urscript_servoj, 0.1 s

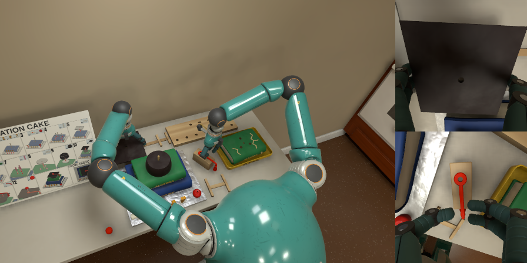R joints 144 53 -104 117 112 -68 151, 417 -51 95, 1 0 -100, 39 -92 1, 18, tips 0 -18 130, 12 17 131, -12 17 130. L joints 118 63 -88 74 -78 85 -61, 619 252 62, -1 1 -100, -13 -99 -1, 126, tips 0 80 142, 12 -80 143, -12 -80 143. Torso joints 368. Base. Camera -171 463 1133, 52 -39 -76, -48 -87 11
servoj([2.5194, 0.9312, -1.8092, 2.0342, 1.9574, -1.1910, 2.6378]) # right
rq_move(218) # right
set_thumb([0.000, -0.018, 0.130]) # right
set_index([0.012, 0.017, 0.131]) # right
set_middle([-0.012, 0.017, 0.130]) # right
servoj([2.0576, 1.0998, -1.5282, 1.2949, -1.3612, 1.4801, -1.0689]) # left
rq_move(0) # left
set_thumb([0.000, 0.080, 0.142]) # left
set_index([0.012, -0.080, 0.143]) # left
set_middle([-0.012, -0.080, 0.143]) # left
set_torso([0.368])
set_base([0.000, 0.000, 0.0000])

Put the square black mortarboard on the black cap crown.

set_middle([-0.012, 0.018, 0.131]) # right
servoj([2.1050, 1.0908, -1.5034, 1.2666, -1.3474, 1.5487, -1.1593]) # left
set_thumb([0.000, 0.075, 0.145]) # left
set_index([0.012, -0.074, 0.146]) # left
set_middle([-0.012, -0.076, 0.145]) # left
